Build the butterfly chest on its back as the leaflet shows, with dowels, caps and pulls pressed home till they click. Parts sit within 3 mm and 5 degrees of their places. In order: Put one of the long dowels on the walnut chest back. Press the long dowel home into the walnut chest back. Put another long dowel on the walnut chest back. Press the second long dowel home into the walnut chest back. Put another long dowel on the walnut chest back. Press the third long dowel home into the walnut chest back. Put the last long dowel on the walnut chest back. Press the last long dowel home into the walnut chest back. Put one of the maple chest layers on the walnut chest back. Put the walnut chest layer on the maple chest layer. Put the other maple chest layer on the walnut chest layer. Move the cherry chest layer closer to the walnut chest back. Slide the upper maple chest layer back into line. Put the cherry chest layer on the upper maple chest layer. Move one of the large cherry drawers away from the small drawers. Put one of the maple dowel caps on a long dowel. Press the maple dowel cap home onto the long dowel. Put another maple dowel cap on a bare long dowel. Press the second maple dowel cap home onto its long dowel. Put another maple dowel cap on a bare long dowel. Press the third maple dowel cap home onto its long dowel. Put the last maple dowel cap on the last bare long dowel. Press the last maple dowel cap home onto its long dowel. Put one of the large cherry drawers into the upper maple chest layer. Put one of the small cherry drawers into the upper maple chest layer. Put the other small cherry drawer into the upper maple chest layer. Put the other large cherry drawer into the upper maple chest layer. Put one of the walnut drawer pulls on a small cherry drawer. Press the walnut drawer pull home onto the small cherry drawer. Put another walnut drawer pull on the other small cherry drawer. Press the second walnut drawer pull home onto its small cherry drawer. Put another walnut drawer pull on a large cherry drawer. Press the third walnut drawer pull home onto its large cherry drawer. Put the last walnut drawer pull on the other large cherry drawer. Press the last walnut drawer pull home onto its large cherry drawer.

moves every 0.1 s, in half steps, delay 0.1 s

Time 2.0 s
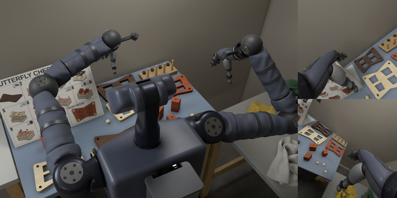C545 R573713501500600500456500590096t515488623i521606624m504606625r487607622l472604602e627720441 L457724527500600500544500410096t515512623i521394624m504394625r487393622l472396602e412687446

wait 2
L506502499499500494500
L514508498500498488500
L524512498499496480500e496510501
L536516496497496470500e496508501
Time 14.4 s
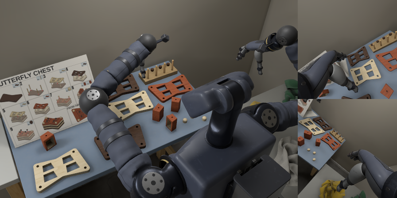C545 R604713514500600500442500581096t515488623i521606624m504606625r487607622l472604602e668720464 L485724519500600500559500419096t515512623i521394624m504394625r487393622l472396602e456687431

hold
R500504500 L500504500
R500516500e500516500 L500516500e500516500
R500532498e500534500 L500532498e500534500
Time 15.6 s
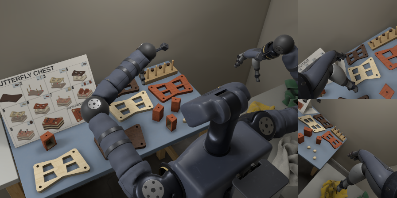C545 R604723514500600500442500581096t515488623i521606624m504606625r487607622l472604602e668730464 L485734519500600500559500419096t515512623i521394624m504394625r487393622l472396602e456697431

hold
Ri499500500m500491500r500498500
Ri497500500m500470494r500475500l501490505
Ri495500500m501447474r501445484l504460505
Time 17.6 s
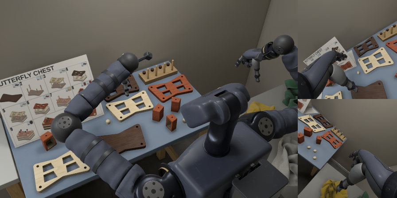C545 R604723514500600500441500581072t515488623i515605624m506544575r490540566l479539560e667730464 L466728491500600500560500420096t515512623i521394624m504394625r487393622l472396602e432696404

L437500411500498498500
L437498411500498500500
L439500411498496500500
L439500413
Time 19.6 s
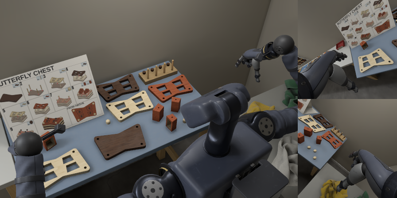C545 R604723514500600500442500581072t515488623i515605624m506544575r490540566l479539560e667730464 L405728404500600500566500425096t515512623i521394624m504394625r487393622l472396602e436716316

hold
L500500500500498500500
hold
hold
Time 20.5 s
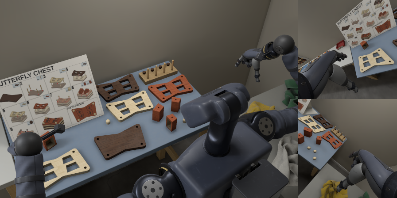C545 R604723515498600499442500581072t515488623i515605624m506544575r490540566l479539560e668731464 L405728404500600500566500425096t515512623i521394624m504394625r487393622l472396602e436716316

R498506514496502511500e496516503
R499508518494502513500e493520505
R498508523492502515500e493520507
R496510525491502518500e495520505
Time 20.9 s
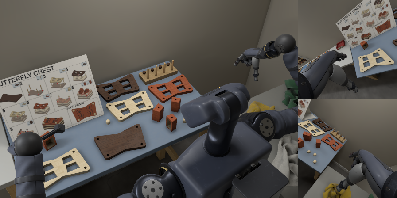C545 R604725518488599494443498582072t515488623i515605624m506544575r490540566l479539560e666734465 L405728404500600500566500425096t515512623i521394624m504394625r487393622l472396602e436716316

R497512529491504520500e493524505
R493514534489504522500e489526508
R492516536490504524500e486530511
R488520540488504526500e484530513
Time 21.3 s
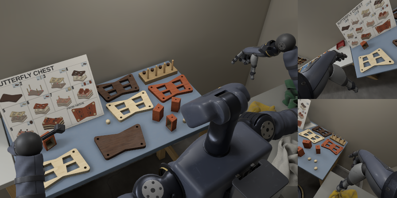C545 R602728525472595487446496584072t515488623i515605624m506544575r490540566l479539560e664739467 L405727404500600500566500425096t515512623i521394624m504394625r487393622l472396602e436716316

R485522543488504526500e482530515
R481524546488504526500e479530518
R476526549486502527500e473534523
R470528552486502527500e472530525
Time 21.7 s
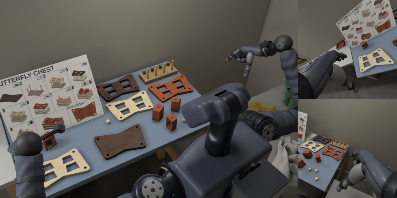C545 R597733535454586479449494586072t515488623i515605624m506544575r490540566l479539560e659746471 L405727404500600500566500425096t515512623i521394624m504394625r487393622l472396602e436716316

R464530553486502527500e472528525
R458532554486502525500e466530528
R452532553486502525500e463526533
R446532554486502523500e461520535
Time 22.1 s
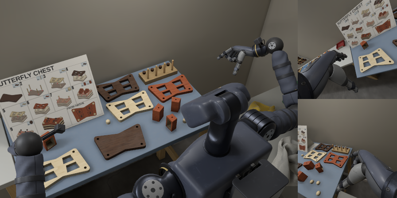C545 R587739546438573470451494587072t515488623i515605624m506544575r490540566l479539560e652751478 L405728404500600500567500425096t515512623i521394624m504394625r487393622l472396602e436716316

R442532552485502521500e458518537
R436530551487502518500e456514538
R432528552486502514500
R429524550488502512500 L500500500
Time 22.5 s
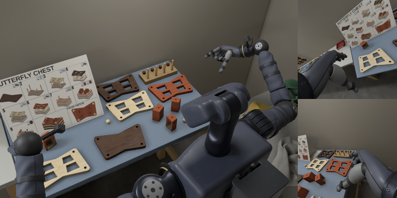C545 R574745557429560463452497588072t515488623i515605624m506544575r490540566l479539560e643753486 L405727404500600500566500425096t515512623i521394624m504394625r487393622l472396602e436716316

R427522547489502510500e454500538
R426520543491502508500e458492537
R428516542493502505500e458484537
R432510540494504503500e457482535
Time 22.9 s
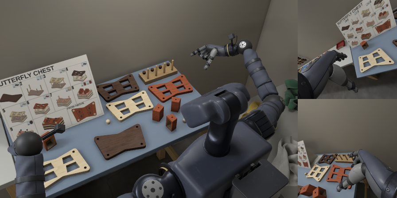C545 R558749566426553459452501588072t515488623i515605624m506544575r490540566l479539560e633751495 L405728404500600500567500425096t515512623i521394624m504394625r487393622l472396602e436716316

R436508539e461480531
R439506536500504498500e462476531
R447502535500504498500e464474528
R453498534499506496500e468470526
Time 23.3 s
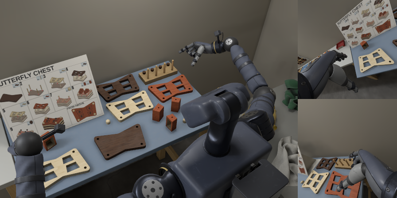C545 R545750575425553460454503589072t515488623i515605624m506544575r490540566l479539560e624746502 L405728404500600500567500425096t515512623i521394624m504394625r487393622l472396602e436716316

R459496533501506496500e471468523
R465494532503506495500e473468521
R470492529505506493500e475468518
R478488528505506493500e478468516
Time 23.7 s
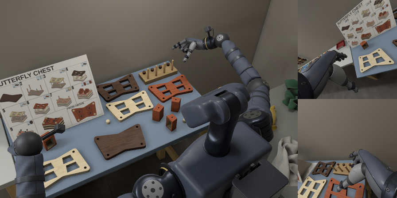C545 R537749582426556464458503591072t515488623i515605624m506544575r490540566l479539560e617739507 L405727404500600500566500425096t515512623i521394624m504394625r487393622l472396602e436716316

R484488527505506495500e484472511
R488488524505506495500e484476511
R489488520505506495500e487480508
R493490517503506495500e491482506
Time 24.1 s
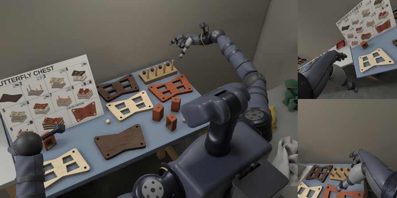C545 R534747587426560469462501593072t515488623i515605624m506544575r490540566l479539560e614734510 L405728404500600500566500425096t515512623i521394624m504394625r487393622l472396602e436716316

R494492513504504497500e493484505
R498492511504504497500
R499496506
hold
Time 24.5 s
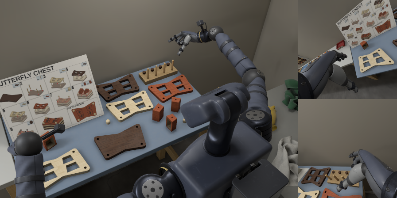C545 R533745590427562472465500594072t515488623i515605624m506544575r490540566l479539560e612731510 L405728404500600500566500425096t515512623i521394624m504394625r487393622l472396602e436716316

hold
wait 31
R500526502t500508502i500486502 L521508517498490500500t500492501i500508501m500508500r500508500l500506503
R500552502t500512502i500483502 L540518536498478498500t500489501i500512501m500512500r500512500l500509505
R500570502t500512501i500485501 L557528553497472496500t500488501i500513501m500512500r500512500
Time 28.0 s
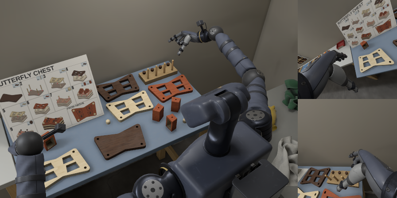C545 R533749590427562472465500594064t515492624i515597625m506544575r490540566l479539560e612734510 L408729406500600499570499429094t515507624i521400625m504398625r488398622l472399604e434715318

R502574502t500511500i500489500 L565532560497466496500t500488500i500511500m500512500r500512500l501506503
R500566500t500509500i500489500 L567532562497464496500t500488500i500511500m500512500r500512500l501509503
R500548500t500510500i500489500 L567532562497464494500t500488500i500510500m500512500r500512500l501510502e458480592
R500526500t500510500i500489500 L567532560497464494500t500488500i500511500m500512500r500512500l500511501e462476600
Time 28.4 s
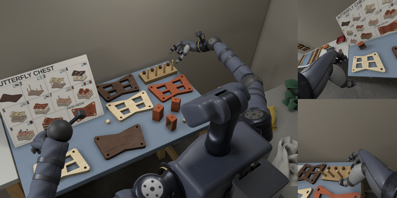C545 R533763590427562472465500594041t515506625i515581626m506544575r490540566l479539560e611740509 L421735419504600498586496448063t515492624i521415626m504414625r488414622l473410609e425712334

Rt500509500i500488500 L567532560497464496500t500489500i500512500m500512500r500512500l500512500e467476609
R500500500t500509500i500494500 L567534560499464494500t500491500i500507500m500510500r500507500l500512500e474484614
Rt500509500i500494500 L567536560499462494500t500497500i500506500m500505500r500505500l500505500e483480618
Rt500510500 L564542558499462494500t500498500m500503500r500503500l500504500e494464612
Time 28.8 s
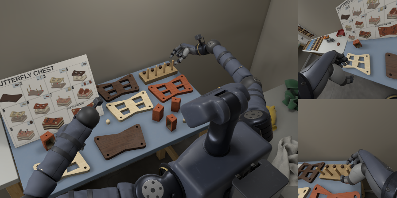C545 R533765590427562472465500594024t515517625i515569626m506544574r490540566l479539560e611740509 L436743432508600498596492473037t515480625i521427626m504428625r488426622l473425609e420708358

Rt500505499i500491498l500500499 L560544555499464494500t500501500i500502500m500501500e507452606
Rt502525492i504474490m500500497r500500498l500500498 L548546543501468496500t501489498i500507499m500504499e511458581
Rt500506499i500494499m500500499r500500499l500500499 L533544527501476496500t500497500i500501500m500501500e514470559
Rt501519494i502487495m500500498r500500498l501500498 L516528512500486498500t500490498i500505499m500502499e507482529
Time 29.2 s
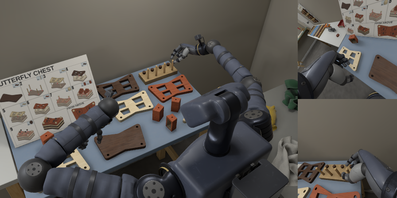C545 R533765590427562472465500594000t516535622i517551621m506544573r490540565l478539559e611740509 L448753442511599500599489498028t516475624i521433625m504431625r488429622l473427609e422699377

Rt499491503i498515505m500500502r500500501l501500501 Lt499503500i500497500m500498500
L498500500
Lt500505501
Ri499505501 Lt500502501
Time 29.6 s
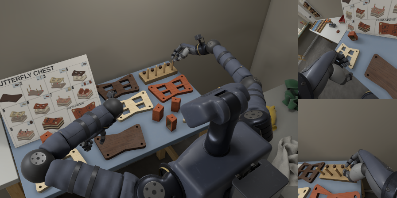C545 R533765590427562472465500594008t515530624i516563625m506544574r490540566l479539559e611740509 L449755443512599500599488502030t515475624i521431625m504430625r488429622l473428609e422698378

hold
hold
R502512502
R503526504
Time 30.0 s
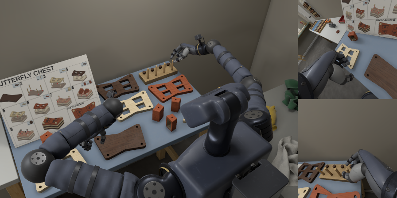C545 R533766590427562472465500594012t515528624i515565626m506544575r490540566l479539560e610741509 L449755443512599500599488501031t515476624i521430625m504430625r488429622l473428609e422698378

R503532504
R500528502500500498500
R500524500e496500501
R500518500
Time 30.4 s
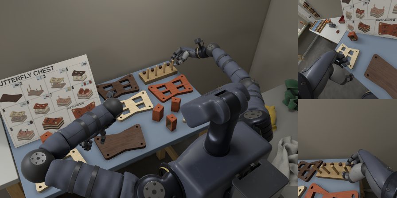C545 R533772591427563472464501593012t515528624i515565626m506544575r490540566l479539560e609742508 L449755443512599500599488501031t515476624i521430625m504430625r488429622l473428609e422698378

R502508500
R500504498
hold
hold
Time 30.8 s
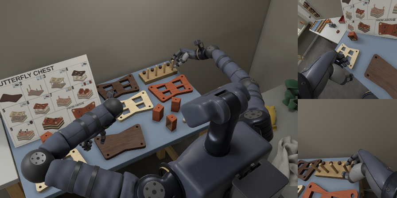C545 R534774591427563472465500594012t515528624i515565626m506544575r490540566l479539560e609743508 L449755443512599500599488501031t515476624i521430625m504430625r488429622l473428609e422698378

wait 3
Rt500505500i501494500
hold
Rt500505500i501494500
Rt500504500i500494500
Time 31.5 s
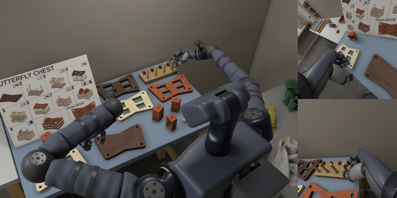C545 R534774591427563472465500593004t515532624i516560626m506544575r490540566l479539560e609742508 L449755443512599500599488501031t515476624i521430625m504430625r488429622l473428609e422698378

Rt500504500i500494500
Rt499504500i500494500
Rt500501500i501496499
Rt500505498i501493497m500500497r500500498l500500498
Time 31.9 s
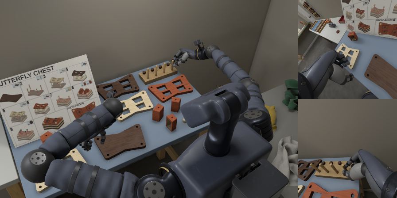C545 R534773591427563472465500594001t515534625i516556627m506544575r490540566l479539560e609742508 L449755443512599500599488501031t515476624i521430625m504430625r488429622l473428609e422698378

Ri501493497r500500497l500500497
R498500500t501507498i500497498m500500497
Ri500498498m500500497r500500497l501500497
Ri500499498m500500497r500500497
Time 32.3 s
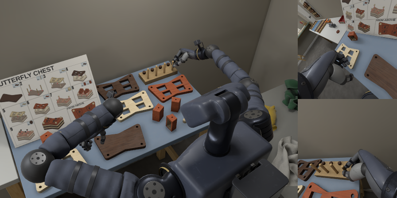C545 R533774591427563472465500593001t515532625i516552626m506544571r490540563l479539556e608742508 L449755443512599500599488501031t515476624i521430625m504430625r488429622l473428609e422698378

hold
R500494500t501508498m500500497r500501498l500501499
R500482500
R502466498
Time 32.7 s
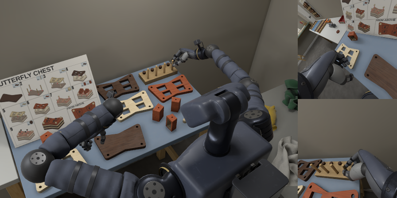C545 R533772591427563472465501594000t516535624i516556625m506544567r490541560l479540554e609742509 L449755443512599500599488501031t515476624i521430625m504430625r488429622l473428609e422698378

R502454498500498500500t500505499i501494499m500500499r500501499l500501499
R494452489500496500500
R481460471498494500500
R469470446498490500500
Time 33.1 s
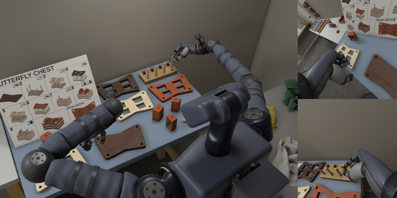C545 R532763588428563470462501593000t515535624i516556626m506544566r490541559l479541554e612739509 L449755443512599500599488501031t515476624i521430625m504430625r488429622l473428609e422698378

R459480426500488500500
R453488411500486500500
R450494407498484500500e529500491
R448498407498484500500e519498495
